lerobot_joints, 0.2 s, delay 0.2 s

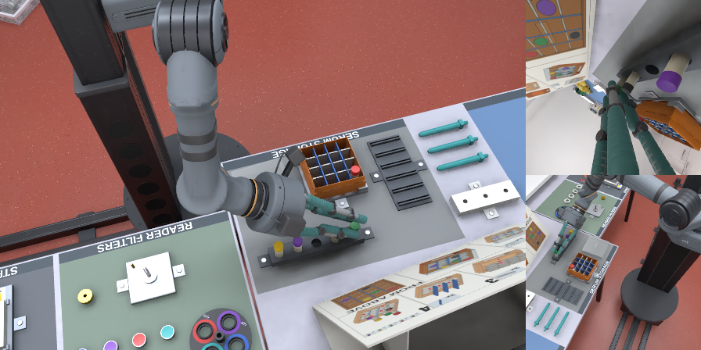R joints 39 67 79 79 -91 -71 135, 304 -531 62, 81 -13 -57, -56 9 -82, 22. Torso joints 776. Camera 88 -939 924, 8 54 -84, 97 -24 -6
{"j1.pos": 39.4, "j2.pos": 67.3, "j3.pos": 79.1, "j4.pos": 78.8, "j5.pos": -91.2, "j6.pos": -71.3, "j7.pos": 135.0, "grip.pos": 17, "t1.pos": 775.8}

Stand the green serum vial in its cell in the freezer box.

{"j1.pos": 39.0, "j2.pos": 67.8, "j3.pos": 77.2, "j4.pos": 80.3, "j5.pos": -91.4, "j6.pos": -71.5, "j7.pos": 135.4, "grip.pos": 14, "t1.pos": 776.0}
